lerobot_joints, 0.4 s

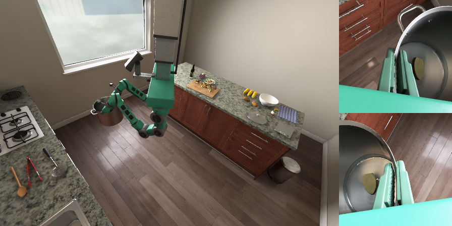R joints -19 -25 75 85 130 115 -24, 514 -116 1172, 67 0 -75, -1 -100 -1, 7. L joints -18 -5 46 101 37 -131 -121, 515 116 1172, 64 -2 -77, -1 -100 2, 7. Torso joints 356. Base. Camera -21 1036 2066, -5 -75 -66, -99 -2 10
{"right_j1.pos": -18.6, "right_j2.pos": -25.3, "right_j3.pos": 75.1, "right_j4.pos": 84.6, "right_j5.pos": 129.5, "right_j6.pos": 115.2, "right_j7.pos": -24.3, "right_grip.pos": 6, "left_j1.pos": -17.7, "left_j2.pos": -4.7, "left_j3.pos": 46.1, "left_j4.pos": 101.4, "left_j5.pos": 36.8, "left_j6.pos": -130.5, "left_j7.pos": -121.3, "left_grip.pos": 6, "t1.pos": 356.2, "forward.pos": 0.0, "left.pos": 0.0, "turn_left.pos": 0.0}

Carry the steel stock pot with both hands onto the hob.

{"right_j1.pos": -18.9, "right_j2.pos": -25.0, "right_j3.pos": 75.4, "right_j4.pos": 84.2, "right_j5.pos": 128.9, "right_j6.pos": 115.2, "right_j7.pos": -24.7, "right_grip.pos": 0, "left_j1.pos": -17.8, "left_j2.pos": -4.2, "left_j3.pos": 46.5, "left_j4.pos": 100.8, "left_j5.pos": 36.8, "left_j6.pos": -131.3, "left_j7.pos": -121.1, "left_grip.pos": 0, "t1.pos": 357.1, "forward.pos": 86.4, "left.pos": -76.5, "turn_left.pos": 5.9}
